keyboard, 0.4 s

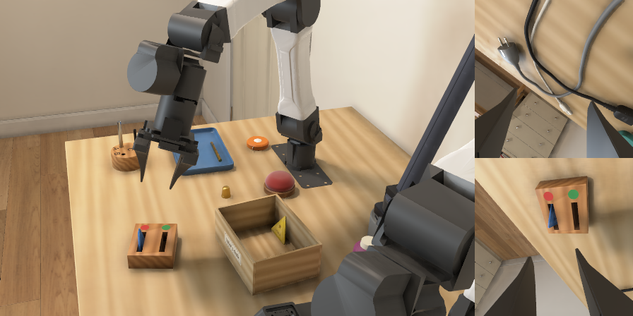R -126 477 787, -27 91 -31, 96 28 0, 45. L 75 500 402, -58 81 8, 45 41 -80, 75. Camera 613, 0 49 87, 100 -1 0

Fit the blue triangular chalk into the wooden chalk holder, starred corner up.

esc
